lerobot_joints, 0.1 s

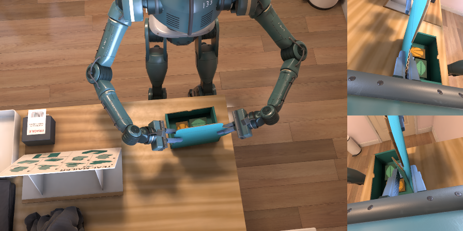R joints 47 30 -45 73 106 -75 -72, 521 -70 925, -8 86 -50, 100 8 -2, 25. L joints 47 43 -55 85 114 -59 -68, 511 101 923, 7 -86 -50, -100 -9 2, 3. Torso joints 412. Base. Camera 965 -156 2323, -36 5 -93, 8 100 2
{"right_j1.pos": 47.5, "right_j2.pos": 29.7, "right_j3.pos": -44.9, "right_j4.pos": 73.5, "right_j5.pos": 106.1, "right_j6.pos": -74.9, "right_j7.pos": -72.2, "right_grip.pos": 22, "left_j1.pos": 47.4, "left_j2.pos": 42.7, "left_j3.pos": -54.6, "left_j4.pos": 85.0, "left_j5.pos": 114.0, "left_j6.pos": -58.7, "left_j7.pos": -67.6, "left_grip.pos": 2, "t1.pos": 411.8, "forward.pos": 0.0, "left.pos": 0.0, "turn_left.pos": 0.0}

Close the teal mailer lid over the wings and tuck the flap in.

{"right_j1.pos": 47.8, "right_j2.pos": 29.1, "right_j3.pos": -45.1, "right_j4.pos": 73.5, "right_j5.pos": 105.8, "right_j6.pos": -74.7, "right_j7.pos": -71.7, "right_grip.pos": 0, "left_j1.pos": 47.4, "left_j2.pos": 42.6, "left_j3.pos": -54.7, "left_j4.pos": 85.1, "left_j5.pos": 113.8, "left_j6.pos": -58.5, "left_j7.pos": -67.5, "left_grip.pos": 0, "t1.pos": 411.8, "forward.pos": 0.0, "left.pos": -0.1, "turn_left.pos": 0.0}
